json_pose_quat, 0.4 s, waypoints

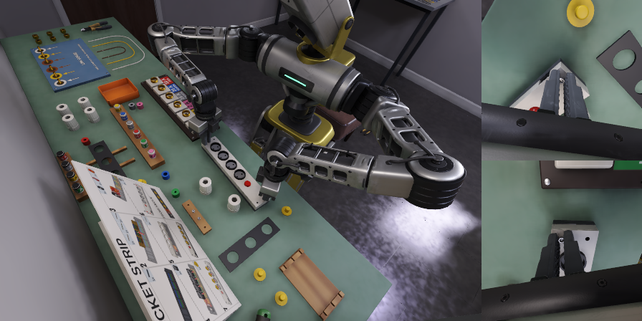R 313 -179 47, 0 0 -100, -100 -4 0, 8. L 344 117 47, 0 -1 -100, 93 36 0, 8. Base. Camera 720 251 696, -51 -34 -79, -64 76 9
{"right": {"position": [0.313, -0.179, 0.047], "rotation": [0.000, 0.721, -0.693, 0.002], "gripper": 0.008}, "left": {"position": [0.344, 0.117, 0.047], "rotation": [0.003, 0.567, 0.824, -0.002], "gripper": 0.008}, "base": [0.000, 0.000, 0.000]}

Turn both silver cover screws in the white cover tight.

{"right": {"rotation": [0.000, 0.791, -0.612, 0.002], "gripper": 0.023}, "left": {"position": [0.343, 0.116, 0.047], "rotation": [0.003, 0.475, 0.880, -0.002], "gripper": 0.023}, "base": [0.000, 0.000, 0.001]}
